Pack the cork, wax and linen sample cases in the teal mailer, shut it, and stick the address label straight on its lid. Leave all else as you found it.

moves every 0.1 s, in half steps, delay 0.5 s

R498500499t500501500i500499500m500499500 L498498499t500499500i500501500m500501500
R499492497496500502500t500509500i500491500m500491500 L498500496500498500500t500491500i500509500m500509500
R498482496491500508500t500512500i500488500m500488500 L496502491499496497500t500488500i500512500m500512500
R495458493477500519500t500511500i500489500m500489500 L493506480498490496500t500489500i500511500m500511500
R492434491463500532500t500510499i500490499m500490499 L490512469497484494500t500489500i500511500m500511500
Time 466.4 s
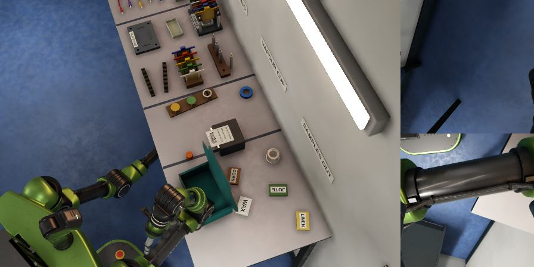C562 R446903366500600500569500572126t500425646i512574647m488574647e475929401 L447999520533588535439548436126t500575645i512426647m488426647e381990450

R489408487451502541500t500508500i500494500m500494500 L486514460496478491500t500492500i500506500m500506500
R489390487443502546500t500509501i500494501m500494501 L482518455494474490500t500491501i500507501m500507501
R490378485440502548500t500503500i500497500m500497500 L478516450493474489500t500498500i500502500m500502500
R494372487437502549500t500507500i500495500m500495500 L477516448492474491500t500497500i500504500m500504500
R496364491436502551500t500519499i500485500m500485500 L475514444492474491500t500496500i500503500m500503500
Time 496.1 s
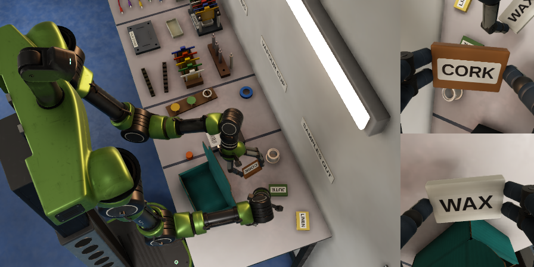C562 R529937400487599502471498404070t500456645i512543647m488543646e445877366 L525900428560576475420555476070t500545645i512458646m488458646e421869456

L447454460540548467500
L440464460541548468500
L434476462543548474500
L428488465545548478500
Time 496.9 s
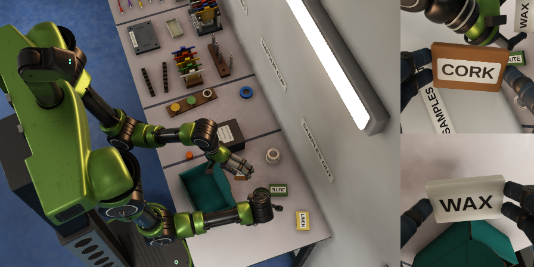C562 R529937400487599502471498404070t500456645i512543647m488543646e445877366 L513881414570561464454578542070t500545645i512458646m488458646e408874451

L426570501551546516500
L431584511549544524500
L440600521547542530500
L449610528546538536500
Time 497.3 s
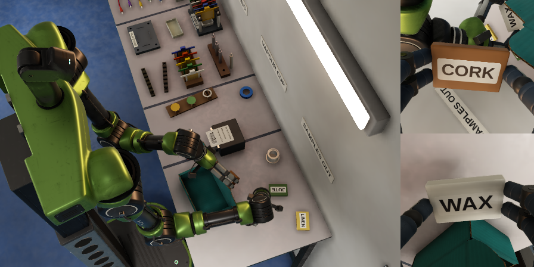C562 R529937400487599502471498404070t500456645i512543647m488543646e445877366 L501882409565566462476565572070t500545645i512458646m488458646e400876451

L460618537545536542500
L469624545543532546500
L480626551540530546500
L489620551537526544500
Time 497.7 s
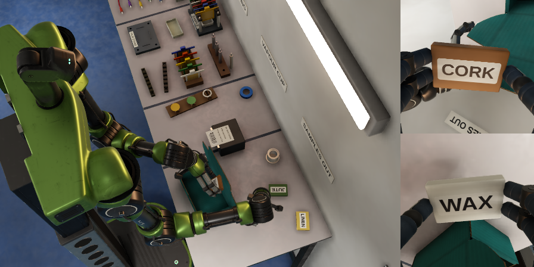C562 R529937400487599502471498404070t500456645i512543647m488543646e445877366 L489894409549581468493541591070t500545645i512458646m488458646e395877452

L493598544529520538500
L497570533522512526500
L496538519513506514500
L498516508
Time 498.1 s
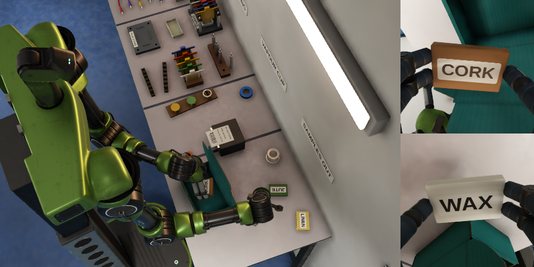C562 R529937400488599502471498404070t500456645i512543647m488543646e445877366 L482914416523596483506516598070t500545645i512458646m488458646e397876451

hold
L497500501500500500500
L497498501
hold
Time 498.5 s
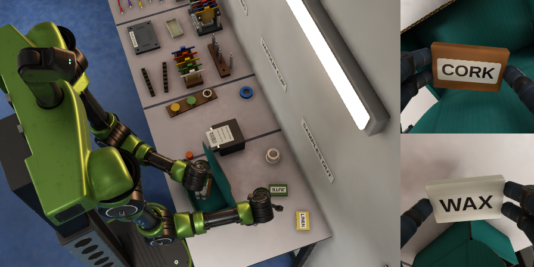C562 R529937400487599502471498404070t500456645i512543647m488543646e445877366 L481930423502600498515502599070t500545645i512458646m488458646e402875449

R498498496499496497500 L497504501
R499498490499490495500 L499516502
R498496476497478489500 L499538502
R498494460497462482500 L498564503
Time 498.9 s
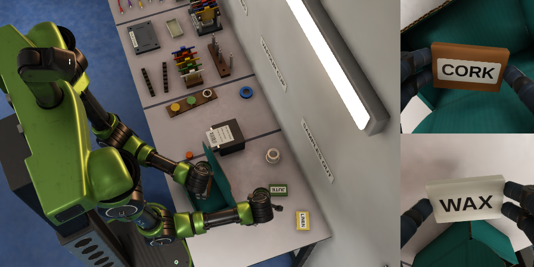C562 R529937400487599502471498404070t500456645i512543647m488543646e445877366 L481931423500600499516501599070t500545645i512458646m488458646e403875449

R496492447495448476500 L499584502
R495494441493440473500 L499596502
R492494442490436473500 L497590501
R491494444489434475500 L496574502
R486494448486434476500 L496550502
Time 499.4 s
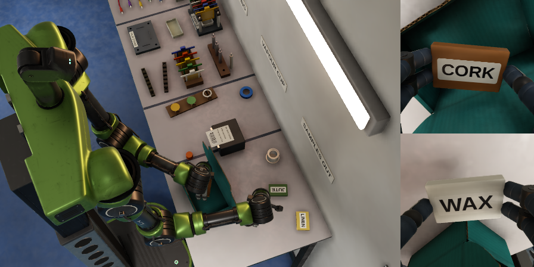C562 R529937397491600500478498402070t500456645i512543647m488543646e444877365 L481935423500600499516501599070t500545645i512458646m488458646e403875449

R484494452485434478500 L497528501
R479492456484434479500 Lt500494500i500505500m500505500
R477494459483434481500 L497504501t500499500i500500501m500500501
R474494464481432482500 L497494501t500502500i500498500m500498500
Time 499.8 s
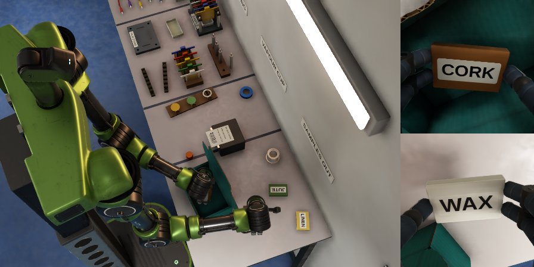C562 R529936388507600496511495401070t500456645i512543647m488543646e440878364 L481950424500600499516501599070t500545645i512458646m488458646e405874447

R471494470480432484500 L497482501t500503500i500497500m500497500
R468494475478432485500 L496456502500502500500t500504500i500497499m500497499
R466494478477434487500 L495422504t500507500i500493500m500493500
R466494483475434488500 L487396515498506499500t500490500i500509500m500509500
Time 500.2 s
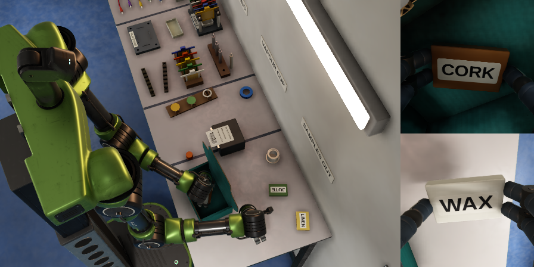C562 R527935379522597493545484412070t500456645i512543647m488543646e435878364 L481955424500600499516501599071t500545645i512458646m488458647e406874447

R463494488474434489500 L473384535497512498500t500488500i500512500m500512500
R461494491473434491500 L455388562495522497500i500512500m500512500
R460494498472434493500 L439396589494530494500t500488500i500512500m500512500
R460494502472434493500 L433404607493534492500t500488500i500512500m500512500
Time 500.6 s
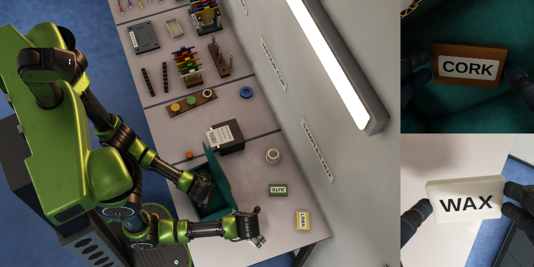C562 R523934374534594493572470438070t500456645i512543647m488543646e429878363 L481952424500600499516501599077t500549645i512454646m488454646e404874448

R458494505472434496500 L436406618493536489500t500488500i500512500m500512500
R457494510471434497500 L453404621490538485500t500488500i500512500m500512500
R455496513471434497500 L478404621488542481500t500497499i500502499m500503499
R455496518470434499500 L515416606483546481500t500493498i500506498m500506498
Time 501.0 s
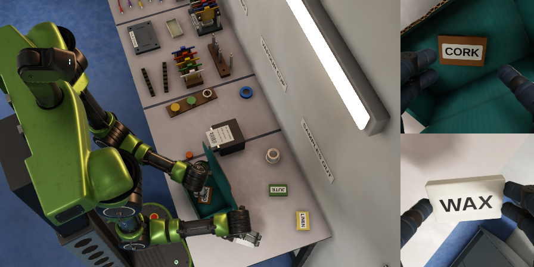C562 R518934372542591494587458473070t500456645i512543647m488543646e422878363 L477934430501600497524503597058t500539645i512464647m488464647e393877455

R456496521472436500500 L554436582480548479500t500499500i500501500m500501500
R458496524471436502500 L576462553481546482500t500495500i500504500m500504500
R460498530473436503500 L577482526484536484500t500493498i500506499m500506499
R459496534473434503500 L557496510490524490500t500500501i500500501m500500501
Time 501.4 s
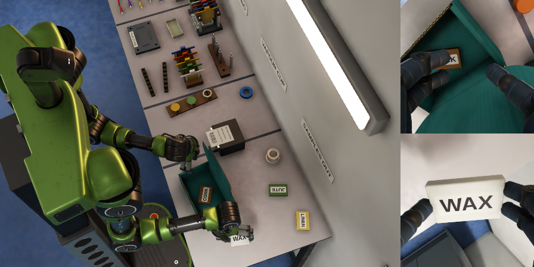C562 R511933373546589497588455514070t500456645i512543647m488543646e416877360 L468918448506599490543506590030t500525646i512477647m488477647e374878463

R457496538474434506500 L530500501t500497500i500503500m500503500
R458494540474434506500 Lt500503502i500498501m500498501
R458496545475434507500 Lt500501500
R459496548475432507500 L497498498500500500500
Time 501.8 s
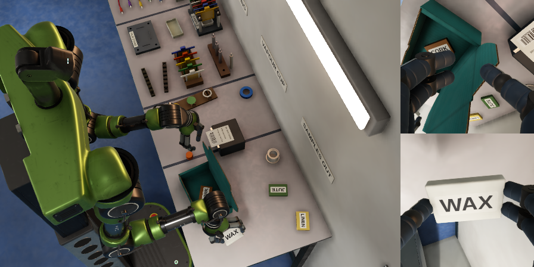C562 R504932377546589499576461552070t500456645i512543647m488543646e410875355 L476908461512596477566510574024t500521645i512480646m488480646e377878461

R461496551476432509500 Lt500501500
R463496555478432510500
R466496559480432511500
R468496563480432511500
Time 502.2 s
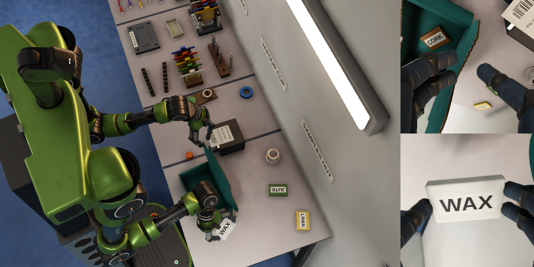C562 R498932383543590503551473581070t500456645i512543647m488543646e410874348 L482908461513595472572510569020t500519645i512482646m488482646e379878461

R469496565481432512500
R470498568483432513500
R472498569485432514500
R474498573488432514500
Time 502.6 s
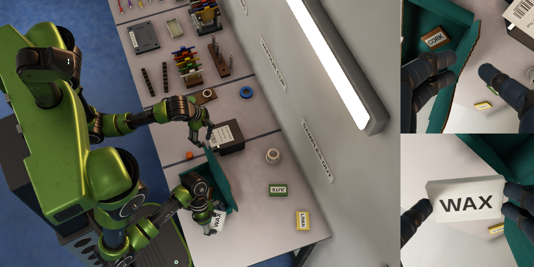C562 R491931392537593506517487598070t500456645i512543647m488543646e413874344 L482908461513595472572510569022t500520645i512481646m488481647e379878461

R478498575489432515500
R479498576491432516500
R482498575491434516500
R485498565495442513500
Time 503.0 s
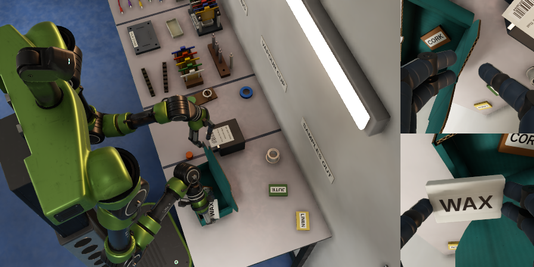C562 R486931402527596508479497598070t500456645i512543647m488543646e419875344 L482908461513595472572510569022t500521645i512481646m488481647e379878461

R489498551496456511500
R493498533499472506500
hold
hold
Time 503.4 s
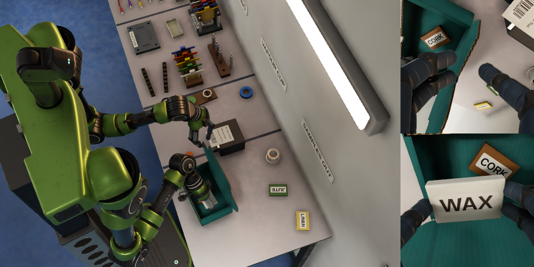C562 R483931415515598510444500583070t500456645i512543647m488543646e424877348 L482908461513595472572510569022t500521645i512481646m488481647e379878461

R499498502500498500500
L498500499
hold
hold
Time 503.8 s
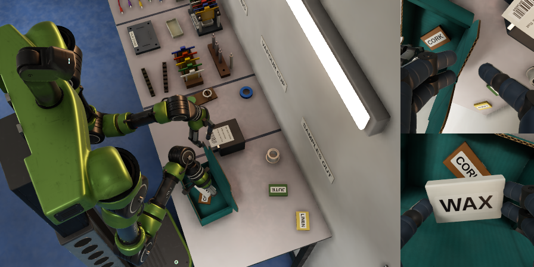C562 R481931423507599510425498567070t500456645i512543647m488543646e426877352 L482908461513595472572510569022t500521645i512481646m488481647e379878461

hold
hold
hold
L498500496
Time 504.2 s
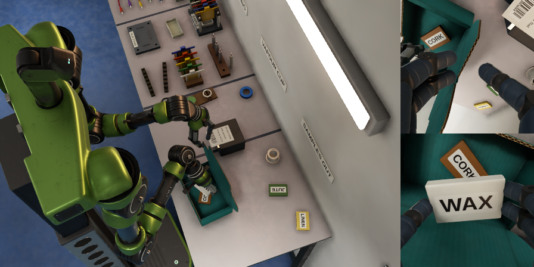C562 R481931424507599510424498565070t500456645i512543647m488543646e426877352 L482908461513595472572510569022t500521645i512481646m488481647e379878461

hold
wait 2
R497510498
R498524496
R498550496
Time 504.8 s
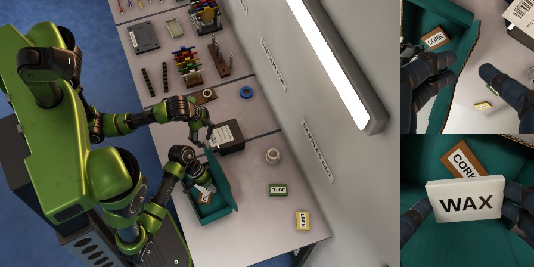C562 R481931424507599510424498566070t500456645i512543647m488543646e426877352 L482908461513595472572510569022t500521645i512481646m488481647e379878461

R498572496
R498588496
R498588499
R498574499
R498552499t500509499i500493499m500492500
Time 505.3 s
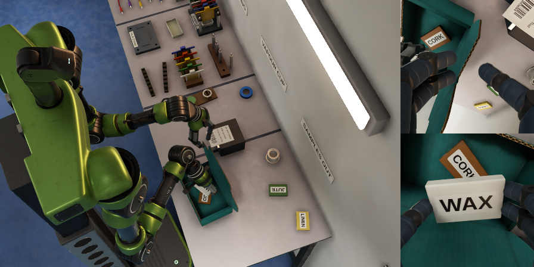C562 R481933424507599510424498565070t500456645i512543647m488543646e426877352 L482908461513595472572510569022t500521645i512481646m488481647e379878461

R497530498t500503500i500497500m500497500
R497514498t500499500i500501500m500501500
Rt500498500i500502500m500502500 L498498499
R498498499t500497500i500503500m500504500
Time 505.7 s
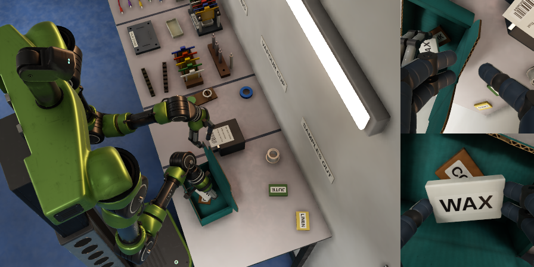C562 R481947423506599510424498566070t500456645i512543647m488543646e427878353 L482908461513595472572510569022t500521645i512481646m488481647e379878461

R498484499t500496500i500504500m500504500
R498464499t500494500i500506500m500506500
R501432494
R505404484499502502500t500506500i500495500m500495500
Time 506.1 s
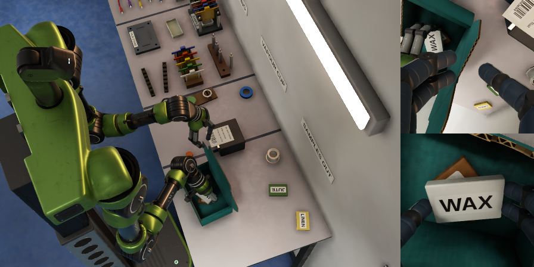C562 R481952423507599510424498566073t500454645i512544647m488544646e427878353 L482908461513595472572510569022t500521645i512481646m488481647e379878461

R513386461t500506500i500495500m500495500
R524382438500502504500m500495500
R537386415499500506500t500505500i500495500m500495500
R551390405498498508500t500502500i500499500m500499500
